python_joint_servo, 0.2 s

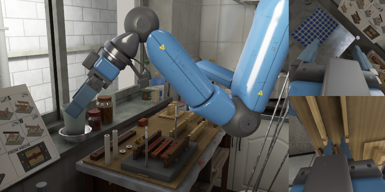R joints 17 1 105 1 -107 -104, 421 -313 120, 0 1 -100, 100 -5 0, 22. L joints 31 8 131 -1 -99 0, 475 465 335, 55 34 -76, 52 -85 0, 94. Torso joints 800. Base. Camera 97 915 496, 41 -88 -24, -90 -43 1
right.servo_j([0.297, 0.023, 1.841, 0.012, -1.868, -1.812])
right.gripper.move(0.022)
left.servo_j([0.543, 0.136, 2.286, -0.011, -1.720, 0.002])
left.gripper.move(0.094)
torso.move(0.800)
base.move(0.000, 0.000, 0.000)

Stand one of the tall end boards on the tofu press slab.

right.servo_j([0.425, 0.118, 1.708, -0.002, -1.834, -1.952])
left.servo_j([0.541, 0.136, 2.286, -0.013, -1.720, 0.002])
